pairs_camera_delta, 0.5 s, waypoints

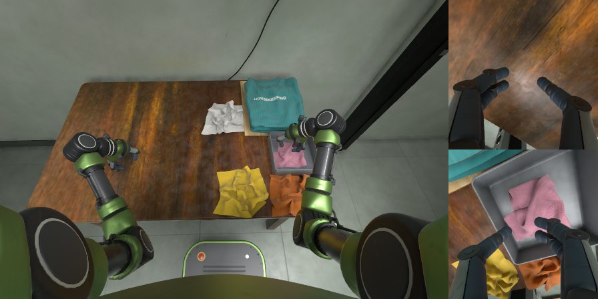R 277 -15 884, -2 40 92, 97 24 -9, 35, tips 0 -27 146, 12 25 147, -12 25 147. L -403 52 854, -9 42 90, 80 -51 32, 44, tips 0 31 146, 12 -30 147, -12 -30 147. Base. Head 0 60. Camera 859, 0 -50 -87

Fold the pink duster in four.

R: position x=-5 y=+2 z=+1 rotation rx=-0.3 ry=+1.7 rz=+4.0 grip=+1 thumb thumb_x=+0 thumb_y=+0 thumb_z=+0 index index_x=+0 index_y=+0 index_z=+0 middle middle_x=+0 middle_y=+0 middle_z=+0 | L: position x=+0 y=+0 z=+0 grip=+1 thumb thumb_x=+0 thumb_y=-1 thumb_z=+0 index index_x=+0 index_y=+0 index_z=+0 middle middle_x=+0 middle_y=+0 middle_z=+0 | base forward=+0 left=+0 turn_left=+0.0 | head pan=+0.2 tilt=+0.0
